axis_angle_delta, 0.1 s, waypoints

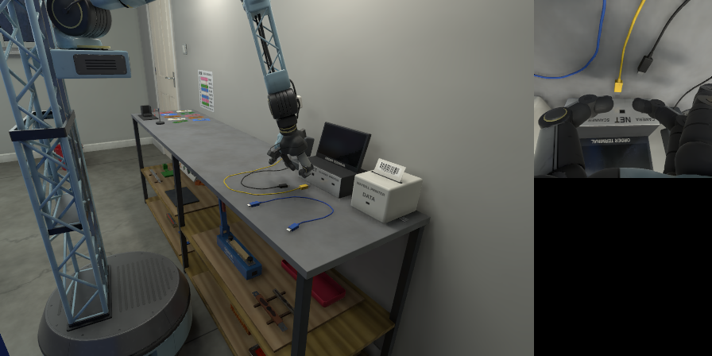R 683 -348 75, 35 13 -93, -16 98 8, 28, tips 0 -27 158, 30 123 159, 0 25 160, -30 123 159. Camera 109 -1228 480, 42 82 -38, 90 -44 2

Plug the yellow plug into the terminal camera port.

position: 0.0 0.1 -1.6; rotation: -0.85 0.01 0.52 0.2; gripper: 2.8; thumb: 0.0 -0.1 0.0; index: 0.0 0.3 -0.3; middle: 0.0 0.0 0.0; ring: 0.0 0.3 -0.3
